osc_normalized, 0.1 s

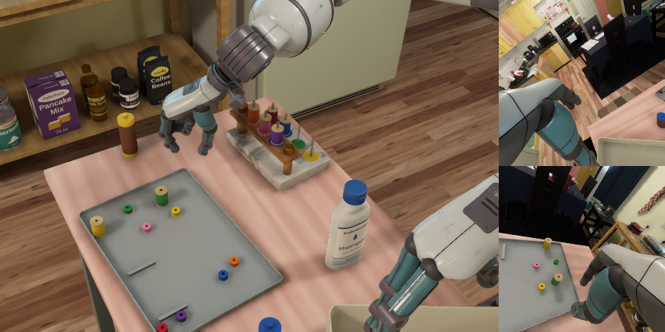R 679 -528 1007, -1 0 -100, 81 -58 -1, 22, tips 22 29 154, 23 87 155, 9 55 92. L 687 157 1330, 0 0 -100, -100 0 0, 119, tips 22 14 152, 30 -130 154, 6 -130 154. Base. Camera 1052 411 1886, -35 -64 -68, -88 47 2

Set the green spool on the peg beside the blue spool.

[0.114, 0.022, -0.069, 0.000, 0.000, 0.000, 0.63, 0.000, 0.000, 0.000, 0.000, 0.000, 0.000, 0.000, 0.000, 0.000, 0.000, 0.000, 0.000, 0.000, 0.000, 0.000, -1.00, 0.000, 0.000, 0.000, 0.000, 0.000, 0.000, 0.000, 0.000, 0.000, 0.000, 0.000, 0.000]
